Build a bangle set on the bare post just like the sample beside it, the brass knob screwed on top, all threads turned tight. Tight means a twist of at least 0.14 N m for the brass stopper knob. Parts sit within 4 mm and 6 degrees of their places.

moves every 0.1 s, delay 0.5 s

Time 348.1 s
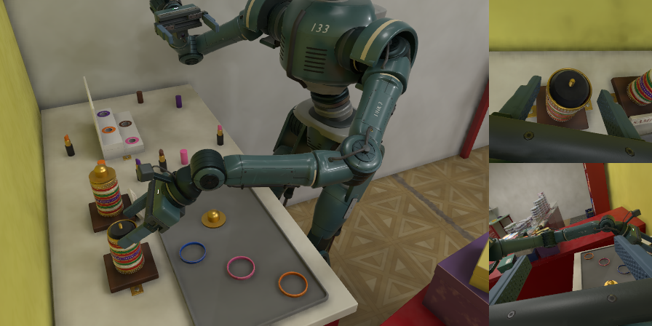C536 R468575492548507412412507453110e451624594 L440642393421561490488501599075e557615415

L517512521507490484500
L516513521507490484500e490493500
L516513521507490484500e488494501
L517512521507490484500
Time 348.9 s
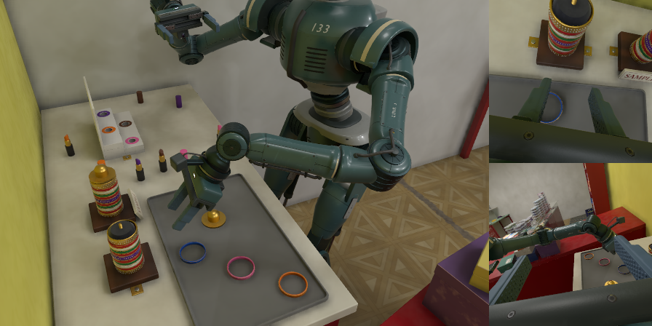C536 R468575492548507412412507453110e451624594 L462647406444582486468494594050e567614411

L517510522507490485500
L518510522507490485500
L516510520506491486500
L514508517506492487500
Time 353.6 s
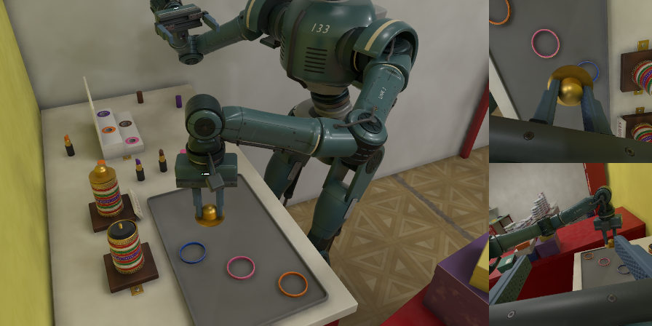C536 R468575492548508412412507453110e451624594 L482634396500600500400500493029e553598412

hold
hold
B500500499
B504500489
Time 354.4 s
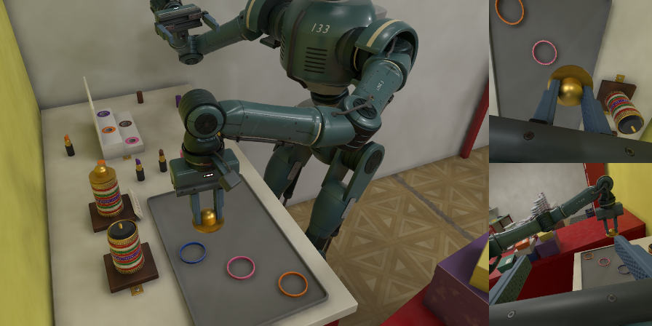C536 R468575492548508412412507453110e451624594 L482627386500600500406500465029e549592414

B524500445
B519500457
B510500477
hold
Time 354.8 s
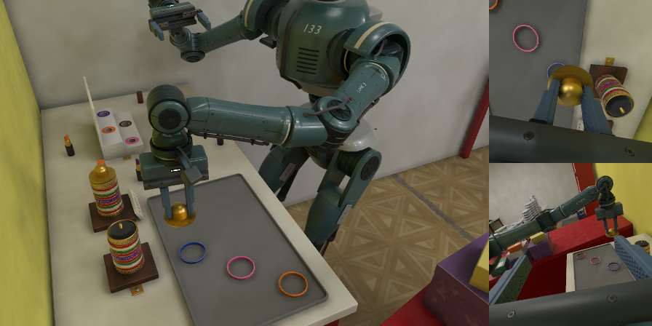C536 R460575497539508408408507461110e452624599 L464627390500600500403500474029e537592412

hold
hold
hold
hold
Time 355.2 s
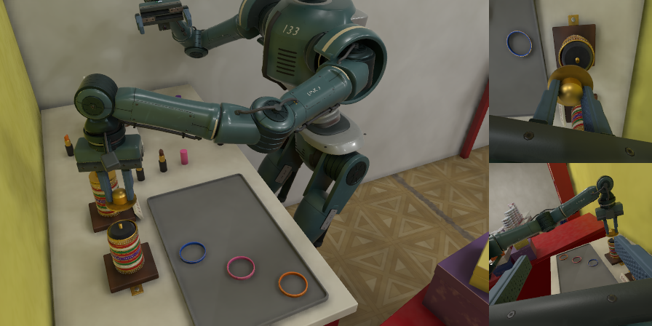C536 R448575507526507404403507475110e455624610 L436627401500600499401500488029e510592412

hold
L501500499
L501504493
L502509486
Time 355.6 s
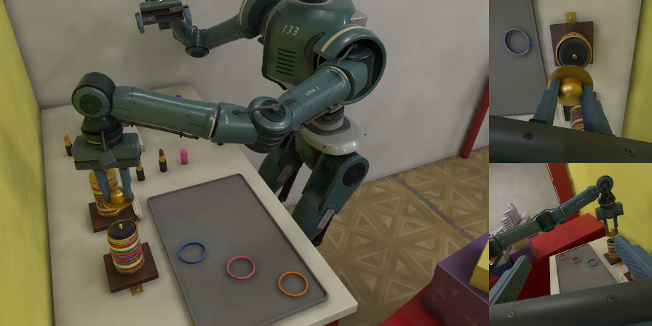C536 R448575507525508404403507475110e455624610 L436627401500600500401500488029e508592412

L503512483
L503513484
L502512489
L501511495
L500508499
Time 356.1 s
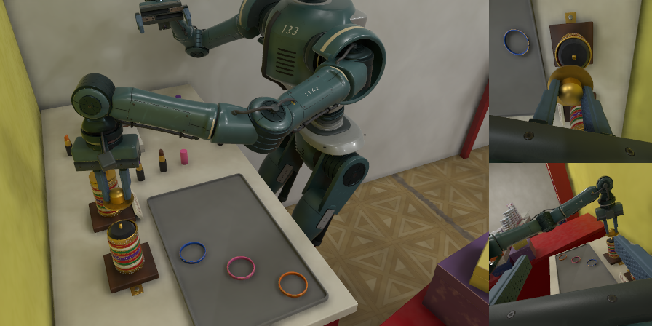C536 R448575507525507404403507475110e455624610 L436627400500600500401500488029e508592412

L500505500
L500504500
L500504500
hold
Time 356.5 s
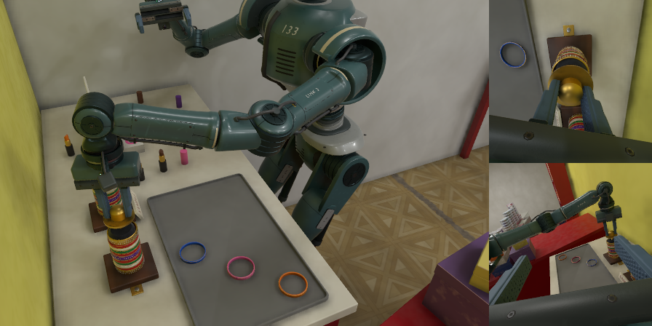C536 R448575507525508404403507475110e455624610 L438633393500600500401500488029e509594411

hold
hold
hold
L500501500500500500490
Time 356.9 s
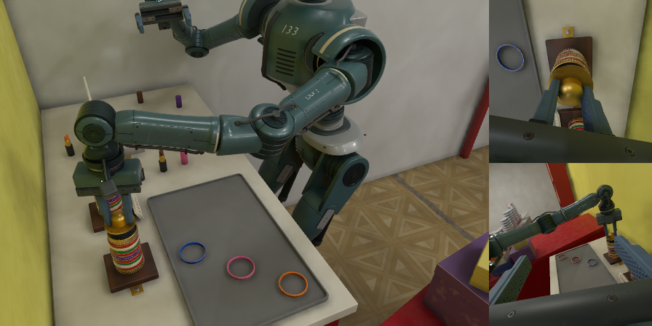C536 R448575507525508404403507475110e455624610 L438636393500600500401500488029e509595411

L500503500
L500504500
L500503500500504500500
L500502501500522500500
L500502501500543500500
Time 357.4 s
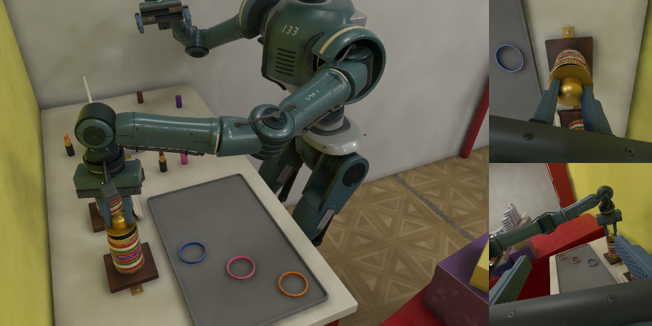C536 R448575507525508404403507475110e455624610 L438637393500600500401500488029e509595411

L500502500500554500500
L500502500500556500500
L500501500500557500500
L500501500500557500500
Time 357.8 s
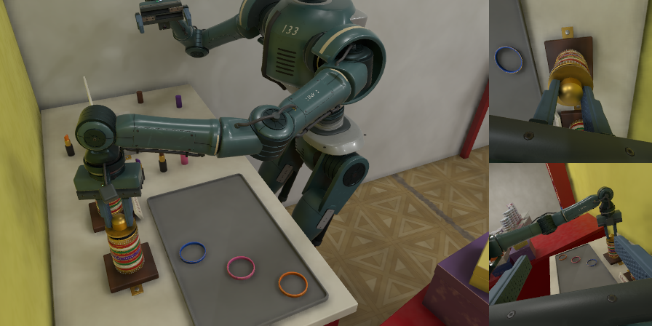C536 R448575507525507404403507475110e455624610 L438638393500600500400500494029e509596411

L500501500500556500500
L500501500499557500500
L500501501499557500500
L500501501499557500500
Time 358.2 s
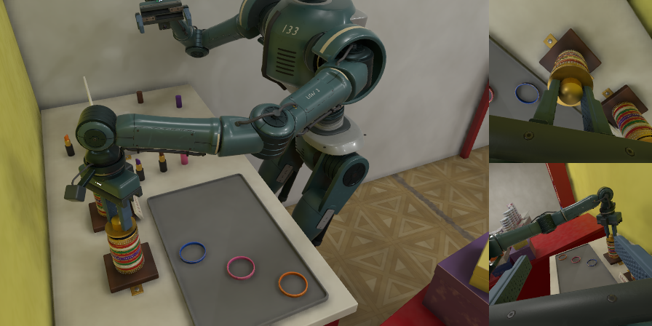C536 R448575507525507404403507475110e455624610 L438638393500600500423500563029e510595411

L500501501499556499500
L500501501499556499500
L499501501499557500500
L499501501500557500500
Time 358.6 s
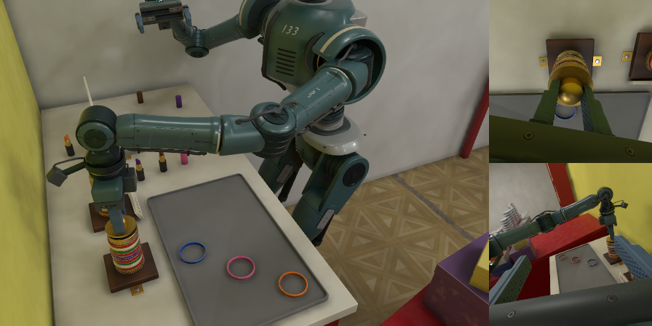C536 R448575507525508404403507475110e455624610 L438638393499600500493500600029e510594410

L499501501500557500500
L500501501500556500500
L500501501500556500500
L500501501500556500500
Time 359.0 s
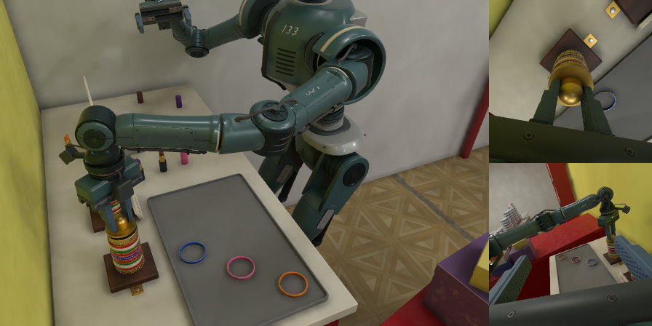C536 R448575507525508404403507475110e455624610 L438638393500600500567500575029e510593410

L500501501500556500500
L500500501500557500500
L500500501500557500500
L500500501500552500500
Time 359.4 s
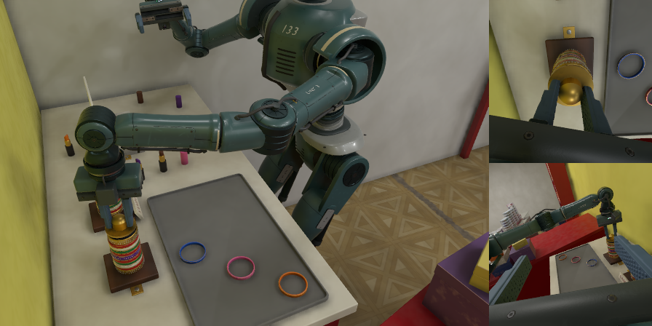C536 R448575507525508404403507475110e455624610 L438638393500600500600500503029e510592410

L500500501500534500500
hold
hold
L500500501500500500500
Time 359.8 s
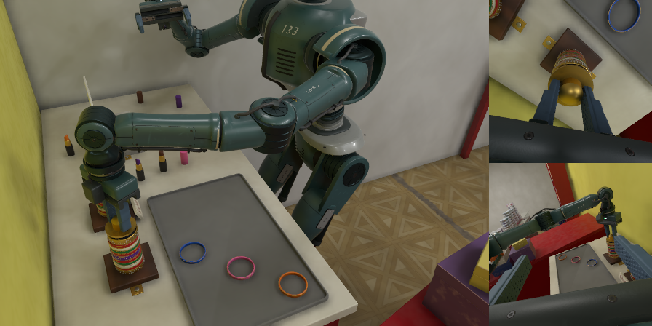C536 R448575507525508404403507475110e455624610 L437638393500600500571500430029e510591410

L500501501500500500511
hold
hold
hold
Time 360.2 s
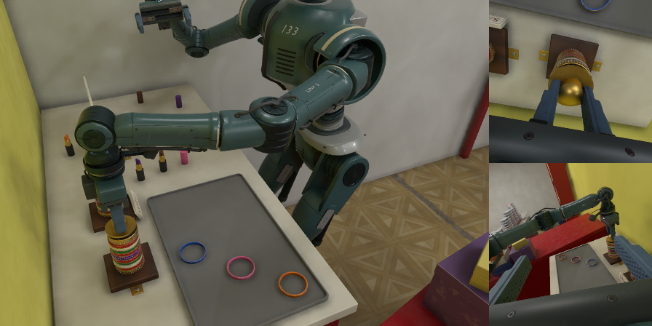C536 R448575507525508404403507475110e455624610 L437638393500600500538500408029e510590410

L500500500500496500500
L500500500500478500500
L500500500500457500500
L500500500500446500500
L500499500500445500500
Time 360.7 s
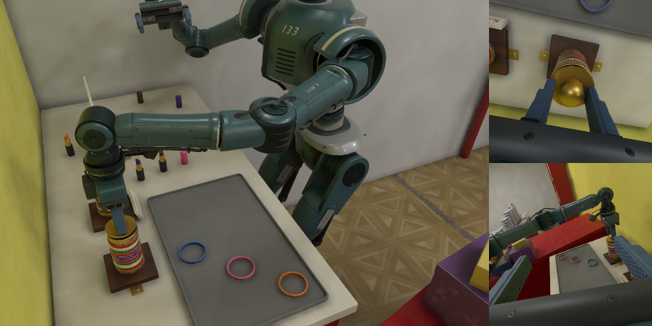C536 R448575507525507404403507475110e455624610 L437638393500600500538500408040e510591410

L500499500500444500500
L500500500500444500500e500504501
L500500500500444500500
L500500500500444500500
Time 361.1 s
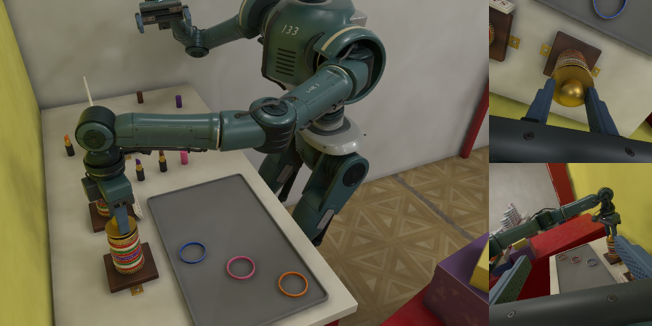C536 R448575507525508404403507475110e455624610 L437638393500600500564500424040e510591410

L500499499500444500500
L500500500500444501500
L500500500500444501500
L501500500500444500500
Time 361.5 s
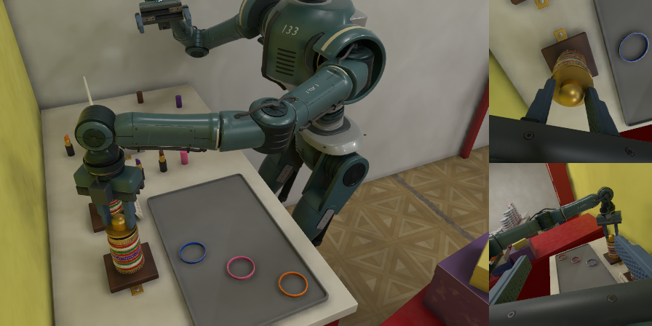C536 R448575507525507404403507475110e455624610 L437638393500600499600500492040e510591410

L500500500501444500500
L500500500500444500500
L500500499500444500500
L500500500500444500500
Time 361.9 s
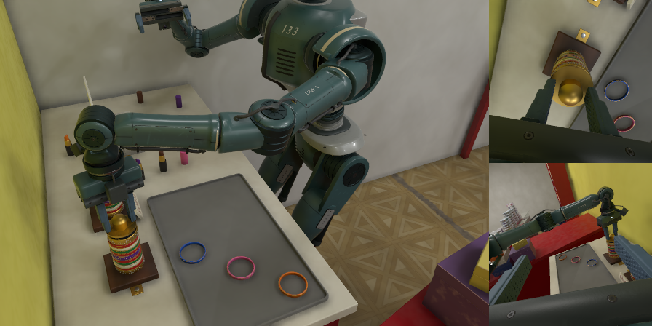C536 R448575507525508404403507475110e455624610 L437638393500600499574500567040e510592410

L500500500500444500500
L500500500500444500500e499506502
L500500500500444500500
L500500500500444501500
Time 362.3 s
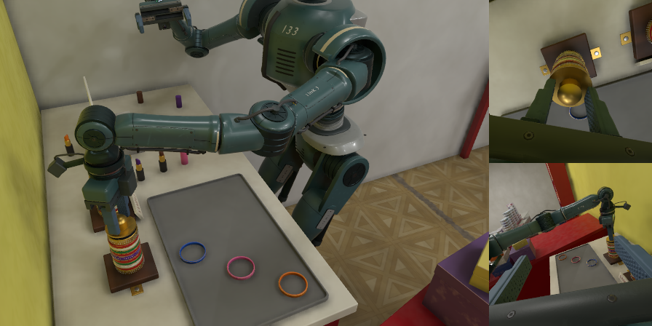C536 R448575507525508404403507475110e455624610 L437638393500600500504500600040e510593410

L500500500500444500500
L500500500500444500500
L500500500500444500500
L500500500500444500500
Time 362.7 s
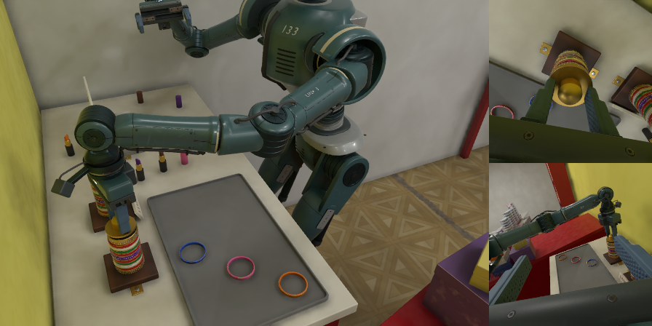C536 R448575507525508404403507475110e455624610 L437638393500600500431500572040e510594411

L500500500500444500500
L500500501500444500500
L500500500500444501500
L500500500500446501500
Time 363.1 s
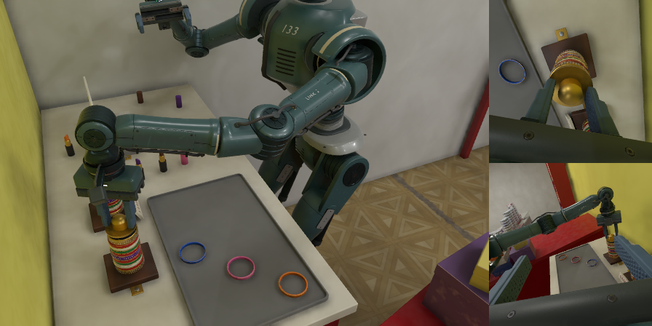C536 R448575507525508404403507475110e455624610 L437638393500600500400500500040e509596411

L500500499501455500500
L500500500501467500500
L500499500500482500500
hold
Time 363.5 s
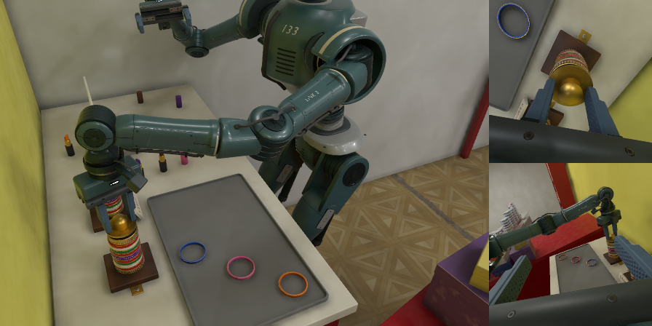C536 R448575507525508404403507475110e455624610 L437638393500600499431500428040e509596412

L500500500
L500500500500500500479
hold
hold
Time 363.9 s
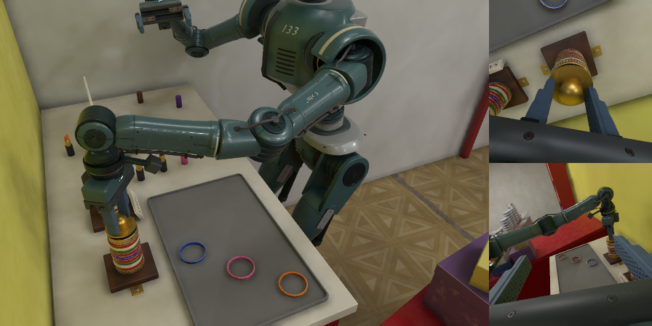C536 R448575507525508404403507475110e455624610 L437638393500600500488500401040e509597412

hold
L500500500500504500500
L500500500500522500500
L500500500500542500500
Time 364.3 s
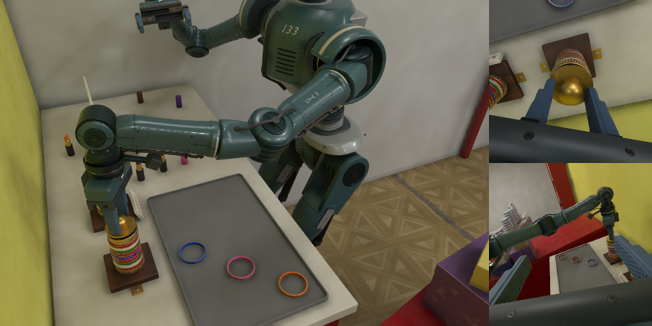C536 R448575507525508404403507475110e455624610 L437638393500600500494500400036e509597412

L500500500500552500500
L500500500500554500500
L500500500500554500500
L500500500499555500500
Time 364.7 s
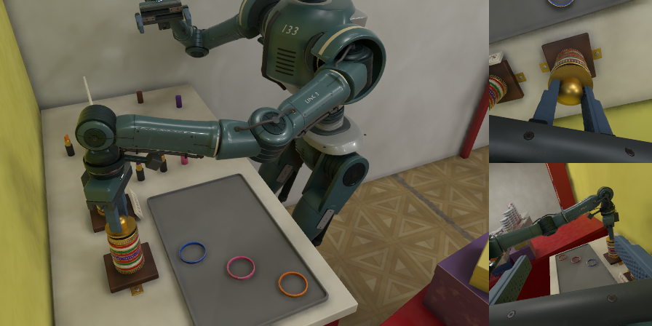C536 R448575507525508404403507475110e455624610 L437638393500600499492499400029e509597412

L500500500499555500500
L500500500499554500500
L500501500499554500500
L500501500500555500500
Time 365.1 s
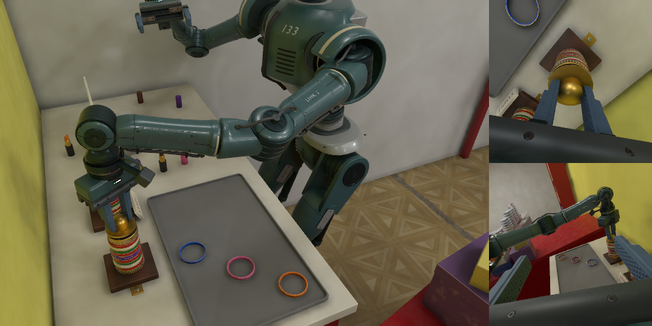C536 R448575507525507404403507475110e455624610 L437638393500600500432500426029e509596411

L500501500500555500500
L500501500500554500500
L499501500499554500500
L499501500499555500500
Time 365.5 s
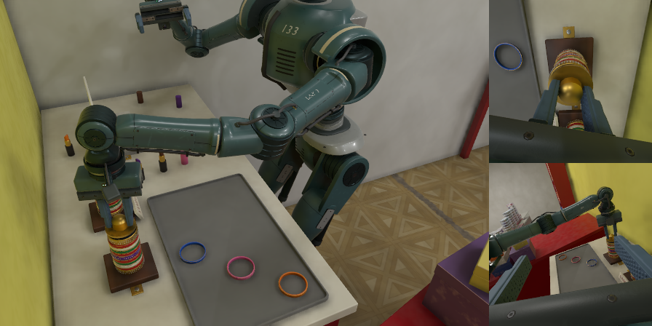C536 R448575507525508404403507475110e455624610 L438638393500600500400500495029e510595411

L499501500500554500500
L499501500500554499500
L499501500499554500500
L499501500499554500500
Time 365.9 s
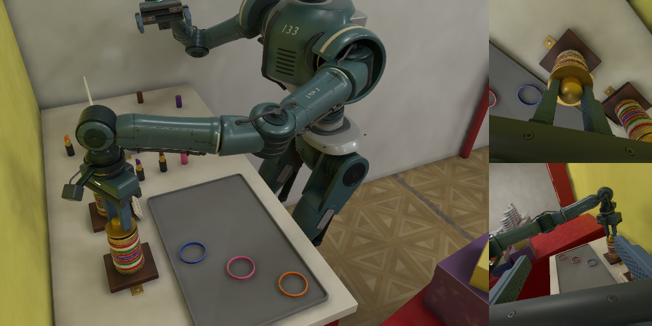C536 R448575507525508404403507475110e455624610 L438638393500600500426500567029e510594410

L499501500500554500500
L499501501500555500500
L499501501500555500500
L499501501500554500500
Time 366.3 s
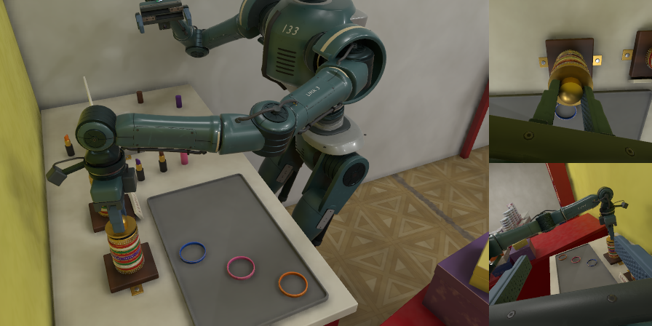C536 R448575507525507404403507475110e455624610 L438638393500600500494500600029e510593410

L499501501500555500500
L499501501500554500500
L500501501500554500500
L500501501500555500500
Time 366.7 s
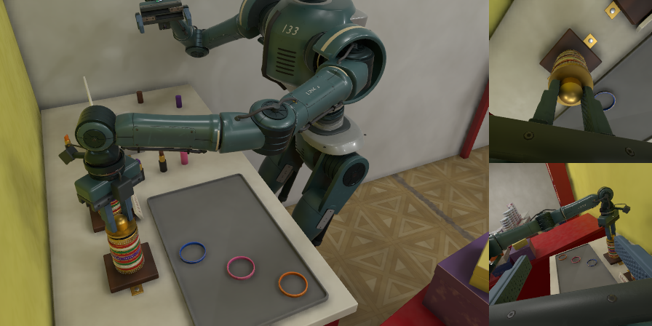C536 R448575507525508404403507475110e455624610 L438638393500600500566500575029e510592410

L500501501500555500500
L500501501500555500500
L500501501500555500500
L500501501500551500500
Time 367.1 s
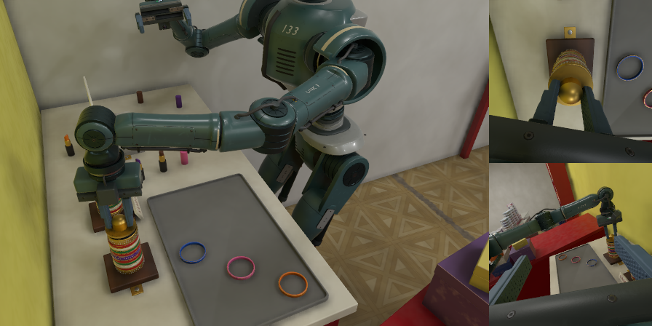C536 R448575507525508404403507475110e455624610 L438638393500600500600500507029e510591410

L500501501500532500500
L500501501500513500500
hold
hold
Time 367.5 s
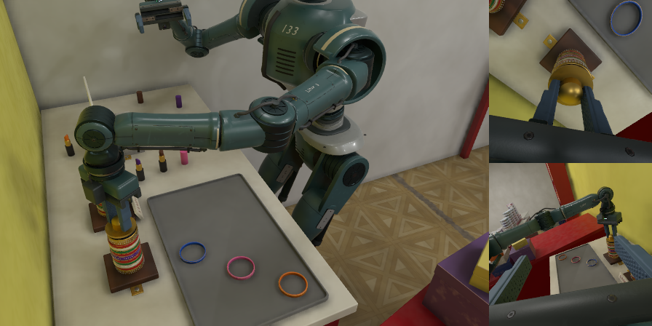C536 R448575507525508404403507475110e455624610 L437638393500600500576500435029e510590410

L500501501500500500511
hold
hold
hold
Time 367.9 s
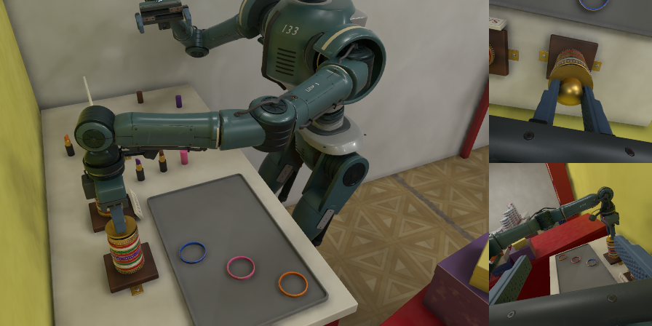C536 R448575507525508404403507475110e455624610 L437638393500600500536500407029e510590410

L500499499500496500500
L500499500500477500500
L500500500500457500500e500506501
L500500500500447500500
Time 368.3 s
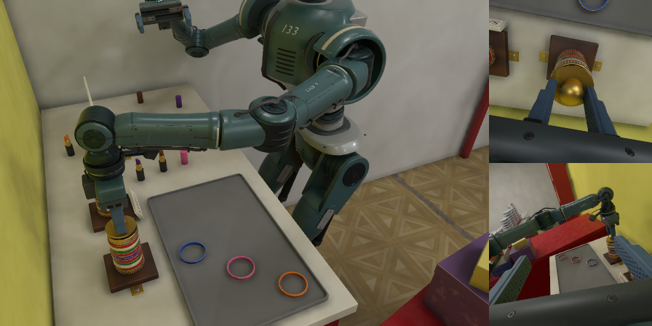C536 R448575507525508404403507475110e455624610 L437638393500600500536500407040e510590410

L500501500500445500500
L500500500500444500500
L500500500500444500500
L500500500500444500500
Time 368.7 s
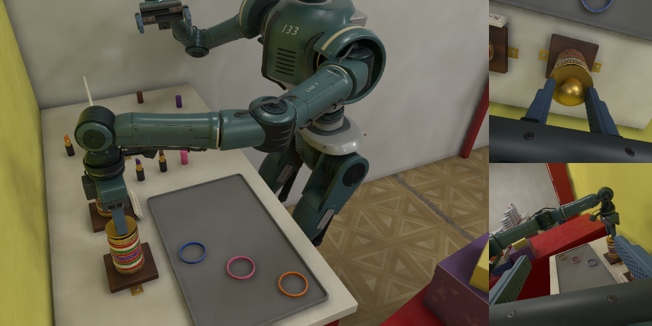C536 R448575507525508404403507475110e455624610 L437638393500600500548500412040e510590410

L500500500500444500500
L500500500500444500500
L500500500500444501500
L500500500500444501500
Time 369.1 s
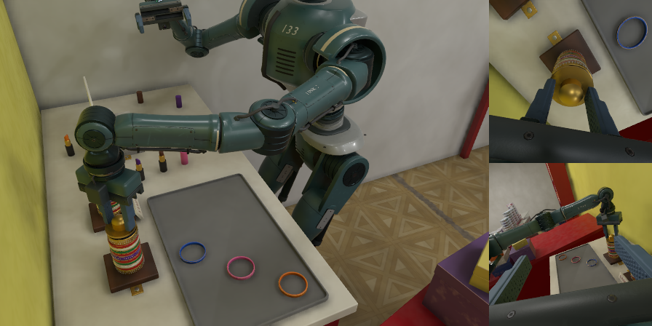C536 R448575507525508404403507475110e455624610 L437638393500600500596500471040e510592410

L500500500500444500500
L500500500500444500500
L500500500500444500500
L501500500500444500500
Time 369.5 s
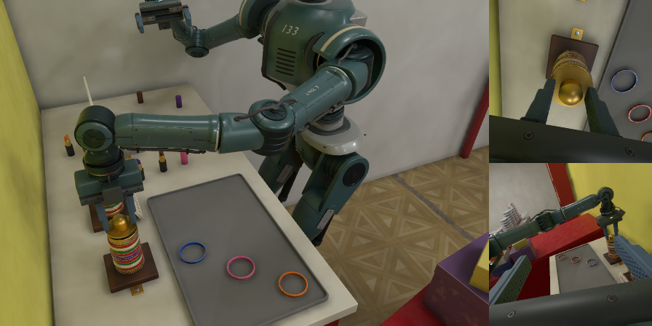C536 R448575507525508404403507475110e455624610 L437638393500600500587500549040e510592411

L500500500500444500500
L500500500500445500500
L500500500500445500500
L500500500500444501500
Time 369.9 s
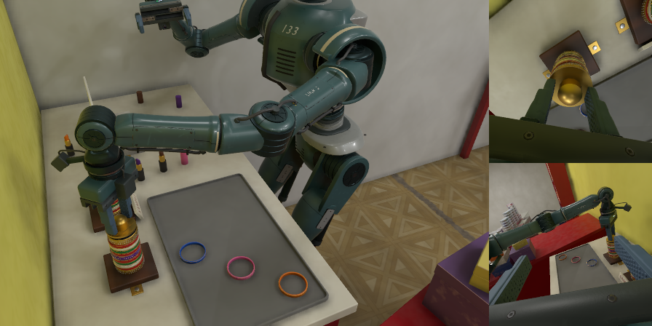C536 R448575507525508404403507475110e455624610 L437638393500600499525501597040e510593410

L500500500500444501500
L500500499500444500500
L500500500501444500500
L500500500501444500500
